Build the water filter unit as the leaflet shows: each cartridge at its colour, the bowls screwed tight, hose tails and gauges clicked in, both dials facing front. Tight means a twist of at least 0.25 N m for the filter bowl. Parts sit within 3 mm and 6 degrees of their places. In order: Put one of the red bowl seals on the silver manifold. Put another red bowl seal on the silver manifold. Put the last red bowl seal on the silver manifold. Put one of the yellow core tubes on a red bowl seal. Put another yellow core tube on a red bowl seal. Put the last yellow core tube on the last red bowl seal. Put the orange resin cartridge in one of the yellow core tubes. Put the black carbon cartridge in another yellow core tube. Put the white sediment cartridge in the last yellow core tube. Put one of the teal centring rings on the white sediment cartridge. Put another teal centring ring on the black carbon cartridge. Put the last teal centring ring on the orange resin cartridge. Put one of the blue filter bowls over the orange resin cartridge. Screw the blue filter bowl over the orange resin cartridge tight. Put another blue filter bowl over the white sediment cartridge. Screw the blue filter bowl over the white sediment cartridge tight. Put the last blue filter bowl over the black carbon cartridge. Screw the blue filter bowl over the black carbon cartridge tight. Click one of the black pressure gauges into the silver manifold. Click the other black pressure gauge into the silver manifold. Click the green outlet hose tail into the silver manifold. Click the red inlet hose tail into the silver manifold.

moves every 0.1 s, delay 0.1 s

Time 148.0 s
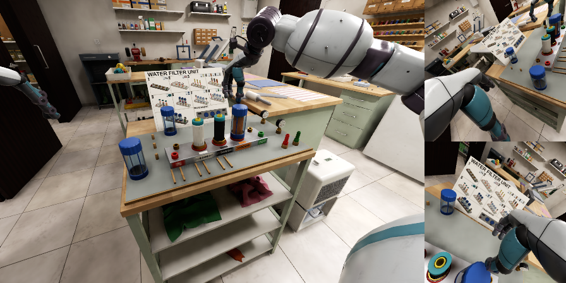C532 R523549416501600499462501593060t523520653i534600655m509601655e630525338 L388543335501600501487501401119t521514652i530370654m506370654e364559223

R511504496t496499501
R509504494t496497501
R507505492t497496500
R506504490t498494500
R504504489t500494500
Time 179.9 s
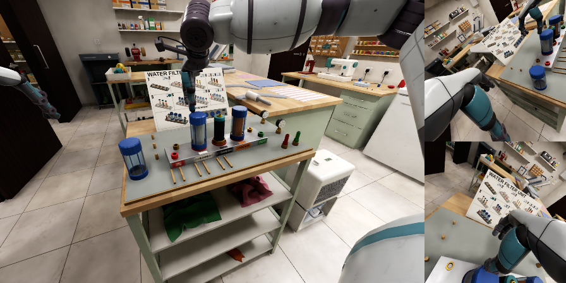C532 R481550397500600499478501598064t524516653i534601655m509600655e599488344 L388543335501600501487501401119t521514652i530370654m506370654e364559223

Rt498504500
Rt498503500
Rt498502500
R501503502
R504504504t498501500
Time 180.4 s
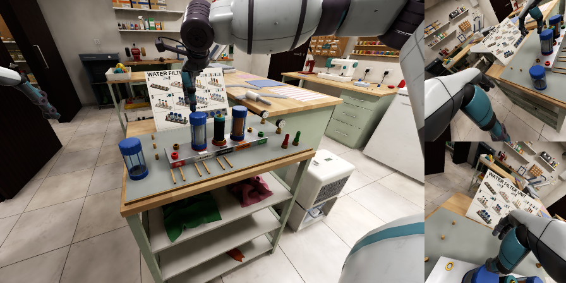C532 R481550397500600499478501598063t522517653i534601655m509600655e599488344 L388543335501600501487501401119t521514652i530370654m506370654e364559223

R508504506
R511504506t498500500
R512503504
R512503502
R512504499t497498501
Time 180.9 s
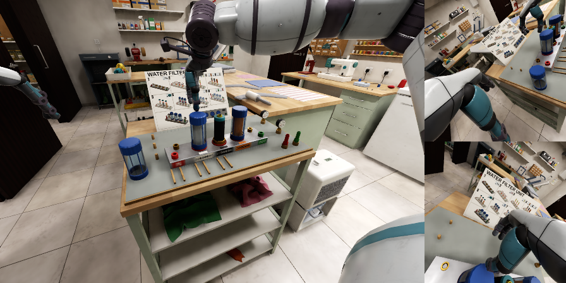C532 R485550399500600499478501598062t522519653i534601655m509600655e603491343 L388543335501600501487501401119t521513652i530370654m506370654e364559223

R511504496t497497501
R510504494
R509504492t498494500
R507504491t499493500
R505504489t500493500
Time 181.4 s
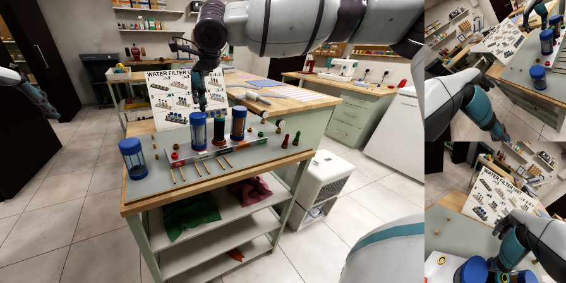C532 R490550396500600499478501598062t519519653i534601655m509600655e608493342 L388543335501600501487501401119t521514652i530370654m506370654e364559223

R502504488t501493500
R500503488t502494500
R497503489t503495500
R495503490t504496500
R493503491
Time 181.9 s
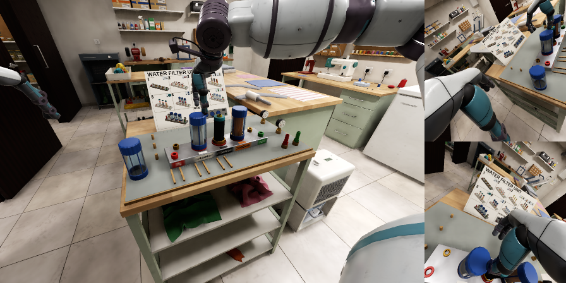C532 R489550390500600500478501598067t519514653i534601655m509600655e609493341 L388543335501600501487501401119t521514652i530370654m506370654e364559223

R491503492t504498501
R490504494
R489504496t504499501
R489504499t504500500
R489504501
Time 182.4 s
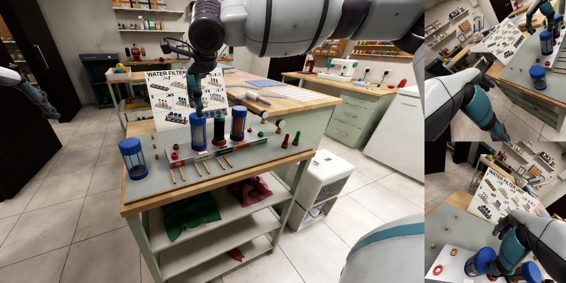C532 R485550388501600499478501598067t520513654i534601655m509600655e604489342 L388543335501600501487501401119t521514652i530370654m506370654e364559223

R489503503t504500500
R490503506t504501500
R491503508
R493503509t504503500
R495503510
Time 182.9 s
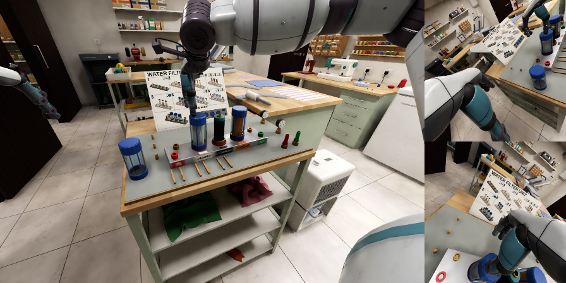C532 R480550391501600499478501598068t521512653i534601655m509600655e599487343 L388543335501600501487501401119t521514652i530370654m506370654e364559223

R497503507t503504500
Rt502505500
Rt502507500
Rt501507500
R500500501500500500500t501505501i500502500m500503500
R500496501t501503501i500503500m500504500
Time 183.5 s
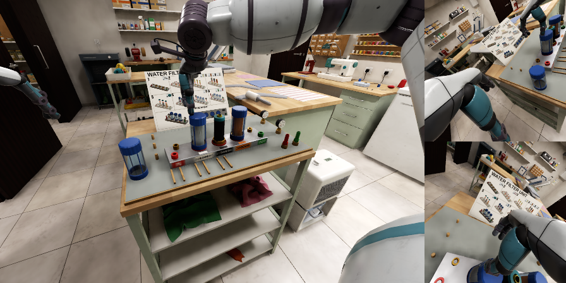C532 R479550392501600499478502597066t523515653i534601655m509601655e598487344 L388543335501600501487501401119t521514652i530370654m506370654e364559223

R501493500502499500500t499500500
R503493495502496500500t498497500
R506496491501492500500t498496500
R509499487500487501500t499497500
R511501485500483501500
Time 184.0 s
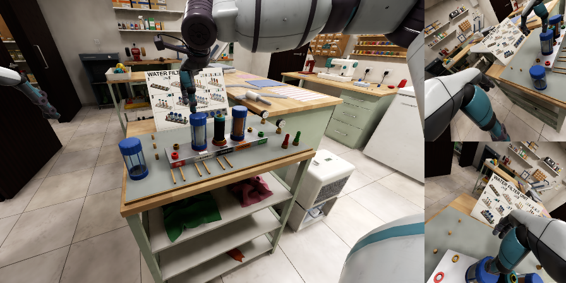C532 R482548389500600501464500593071t522512654i534604655m509604655e604489342 L388543335501600501487501401119t521514652i530370654m506370654e364559223

R511501484500482500500
R510500484500483500500
R508501486500486500500
R507502489500489500500i500499500m500498500
R504506493500492500500i500501500m500499500
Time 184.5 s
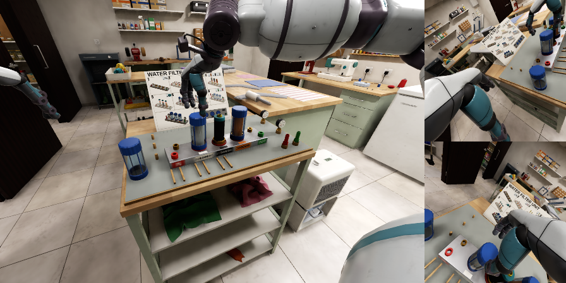C532 R486549381500600502442499581071t522512654i534603655m509603655e615499340 L388543335501600501487501401119t521514652i530370654m506370654e364559223

R502511496499496500500t500505500i500498500m500497500
R501516499499498500500t500500499i500499500m500499500
R501517500t500503500i500496500m500497500
R500516500t500501500i500499500m500499500
R500512500t500507500i500497500m500496500
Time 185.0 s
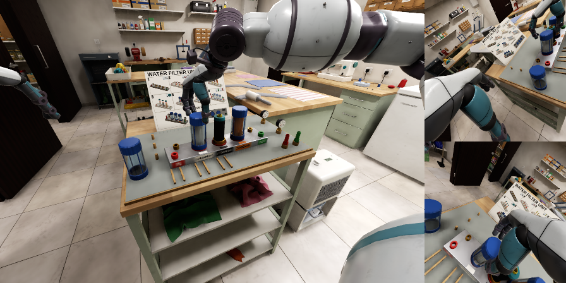C532 R487556381500600501439499579066t522515654i534601655m509601655e617503341 L388543335501600501487501401119t521514652i530370654m506370654e364559223

R500507500t499500500i500499500m500498500
Rt499500500
Rt499500500i500499500
Ri500498500m500498500
Rt500505500i500495500m500495500
Ri500495500m500495500
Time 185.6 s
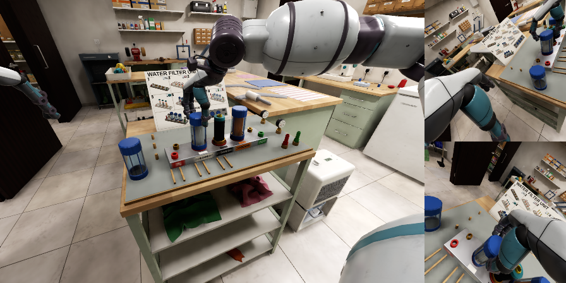C532 R487557381500600501439499579057t521519654i533597655m509596655e617504341 L388543335501600501487501401119t521514652i530370654m506370654e364559223

Rt500504500i500494500m500495500
Rt500499500i500494500m500500499
Rt500501499i500499499m500499499
Rt501511499i500495499m500494499
Rt502522496i499491498m500489497
R500500500t502528495i499486498m500486497
hold
Rt502527494i498485497m499486496
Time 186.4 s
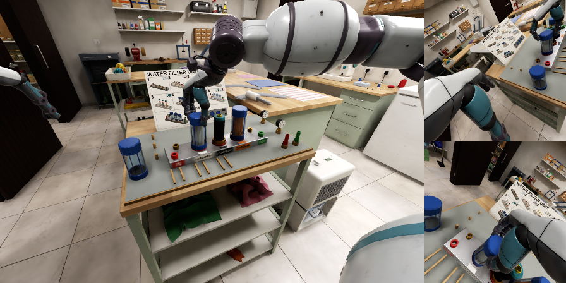C532 R487557381500600501439499579050t521522653i534592655m509593654e617504341 L388543335501600501487501401119t521514652i530370654m506370654e364559223

Ri498486497
Rt502528494
R500500500500502500500
R500500500500508500500
R500500500500516500500
R500500500500520500500e488485502
R500500501501521500500
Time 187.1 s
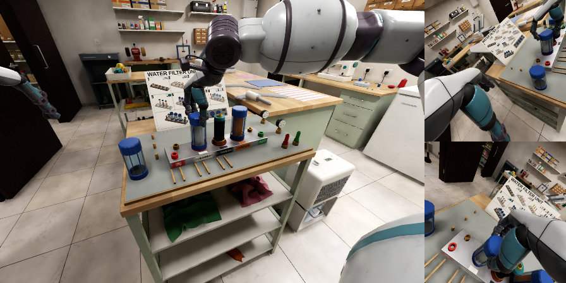C532 R487558381500600501458499591050t518522653i534592654m509593654e614500342 L388543335501600501487501401119t521514652i530370654m506370654e364559223

R500500501501520500500
R501500501500520500500
R501500500500497500500t510527495
hold
Rt512528495
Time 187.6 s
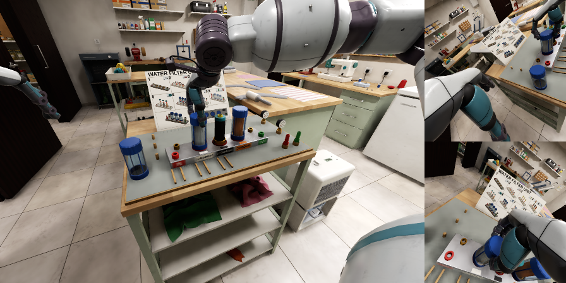C532 R486558381500600501464499593050t519522653i535592654m509593654e612497341 L388543335501600501487501401119t521513652i530370654m506370654e364559223

hold
R499500500
R500500500500502500500
R500500500500505500500
R500500500501508500500
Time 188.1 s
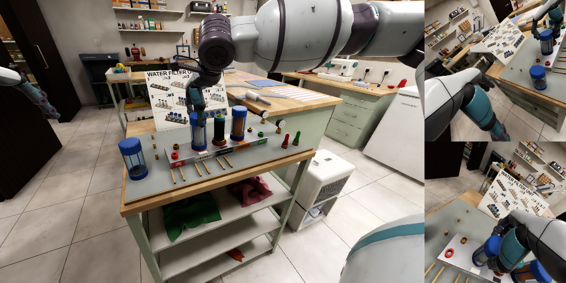C532 R486558381500600501466499594050t519522653i535592654m509593654e611496342 L388543335501600501487501401119t521514652i530370654m506370654e364559223

R500500500500500500500
R500500500t511528494
hold
hold
hold
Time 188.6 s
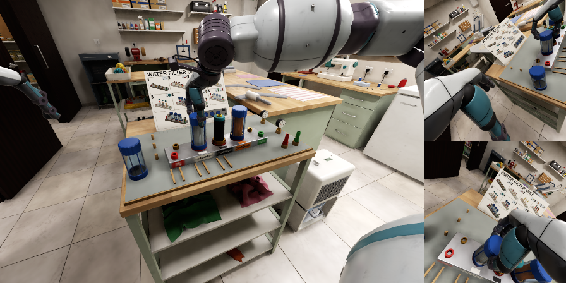C532 R487558381500600501465499594050t519522653i535592654m508593654e611497342 L388543335501600501487501401119t521514652i530370654m506370654e364559223

Rt509525495i497487498m500487497
Rt504511499i499494499m500494499
Rt500499500i501500500m499500500
Ri500501500m500501500
hold
Rt501500500i499501500m500501500
Rt501499500i500502500m500502500
Rt501496500i500505500m500504500
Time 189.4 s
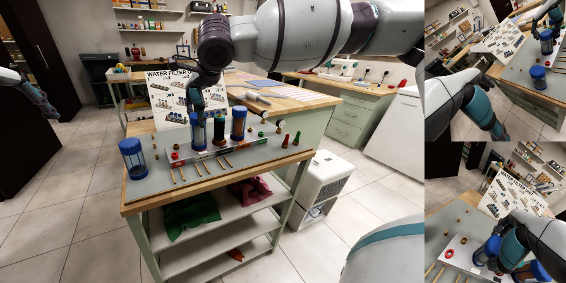C532 R487558381500600501466499594056t519519653i535595655m508596655e611496342 L388543335501600501487501401119t521514652i530370654m506370654e364559223

Rt501495500
Rt501497500m500501500
Rt501500500i499501500
R500492500t501498500i499503500m501503500
R500482500t501498500
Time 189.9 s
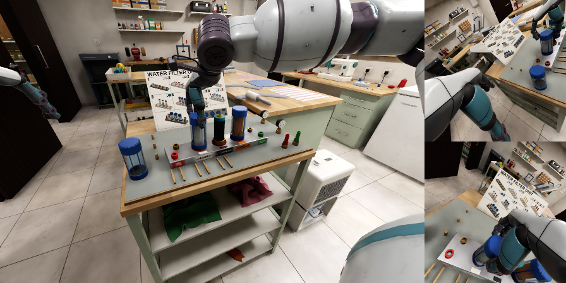C532 R487556381500600501466499594064t520515653i534600655m509600655e611496341 L388543335501600501487501401119t521514652i530370654m506370654e364559223

R498474498
R494472496t501500500
R485476491t501497500i500503500m500503500
R474482486500499500500
R464491480t500498500
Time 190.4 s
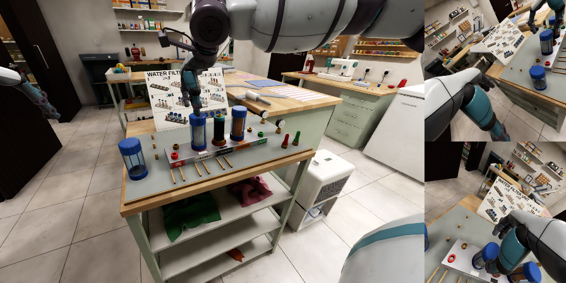C532 R479544376500600501465499594071t521512653i534604655m509604654e606487340 L388543335501600501487501401119t521514652i530370654m506370654e364559223

R458498476e460472503
R455502474500499500500e456474504
R455504474e454476503
R456504474
R456505474500499500500
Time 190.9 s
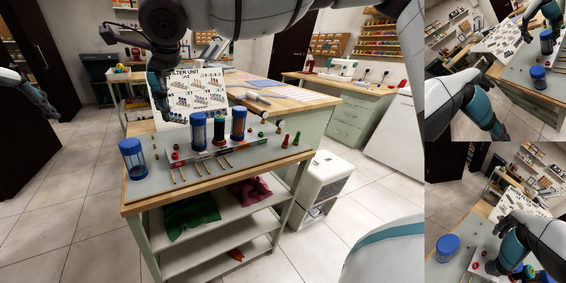C532 R458545364500600501465499594072t521512653i534604655m509604654e583473341 L388543335501600501487501401119t521514652i530370654m506370654e364559223

R457507475e453487502
R458509476499499500500e456501510
R465514480e464515517
R474519486e472519518
R486521492500499501500e483515512
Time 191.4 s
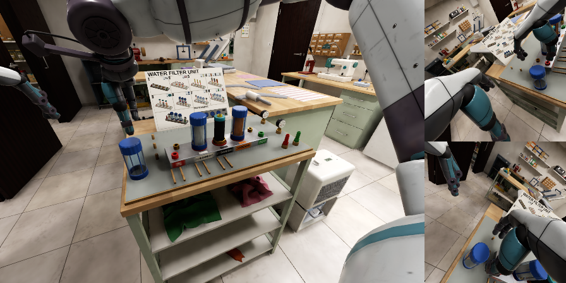C532 R439551353501600500464500593072t521512653i534604655m509604654e562474345 L388543335501600501487501401119t521513652i530370654m506370654e364559223

R495518496e493509507
R500512498
R500506500
R500503501
hold
